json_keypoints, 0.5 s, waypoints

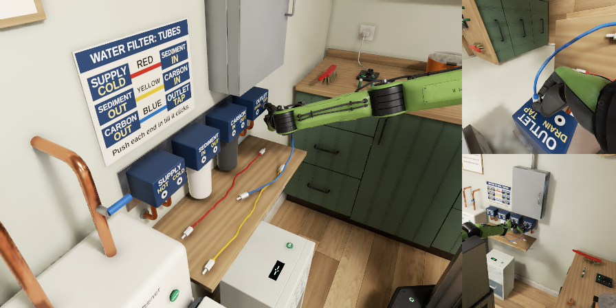R 127 -858 185, -44 -88 17, -39 2 -92, 0, tips 17 38 123, 16 60 126, 7 45 62, -10 43 56. Base. Camera 996 -258 701, -61 -55 -57, -67 74 -1
{"arm": {"points": [179.9, -752.9, 164.2, 130.5, -858.6, 194.0, 122.6, -858.2, 175.6], "thumb": [17.2, 37.6, 122.9], "index": [16.3, 60.0, 126.0], "middle": [6.6, 45.1, 62.4], "ring": [-10.1, 43.5, 55.9]}, "base": [0.0, 0.0, 0.000]}

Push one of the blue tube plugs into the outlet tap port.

{"arm": {"points": [179.2, -753.5, 162.9, 131.8, -859.6, 194.4, 123.5, -859.5, 176.2], "thumb": [20.7, 71.3, 104.5], "index": [23.9, 20.1, 102.9], "middle": [6.5, 45.1, 63.2]}, "base": [0.0, 0.0, 0.001]}
